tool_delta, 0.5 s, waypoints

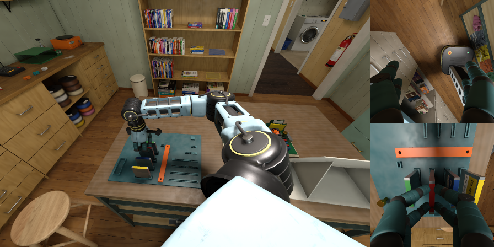R -185 533 391, 0 100 0, -8 0 -100, 2, tips 19 -10 130, 19 9 131, -19 9 130, -19 -10 130. L -408 430 -233, 0 100 0, 58 0 82, 112, tips 19 66 131, 19 -66 131, -19 -66 131, -19 66 131. Base. Head -55 44. Camera 659, 0 70 72, 100 0 0

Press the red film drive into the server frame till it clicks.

R558479415500500500498t500527484i500461470m500463472r500537473 L500500500500500500500 B500500500
